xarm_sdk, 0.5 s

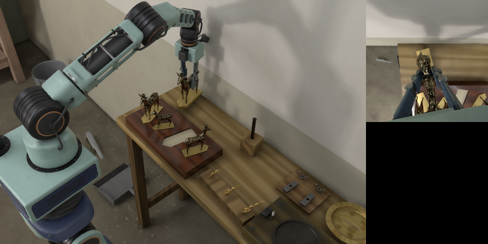R 673 90 123, 1 0 -100, 16 -99 0, 33. Base. Camera -243 -759 1081, 52 50 -69, 69 -72 0
arm.set_servo_cartesian([672.6, 89.8, 123.1, 179.8, -0.3, 9.4])
arm.set_gripper_position(201)
base.move(0.0, 0.0, 0.0)

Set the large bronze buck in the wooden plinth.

arm.set_servo_cartesian([590.7, -0.3, 157.4, 179.8, -0.3, 1.0])
arm.set_gripper_position(144)
base.move(-0.2, 0.3, 0.0)
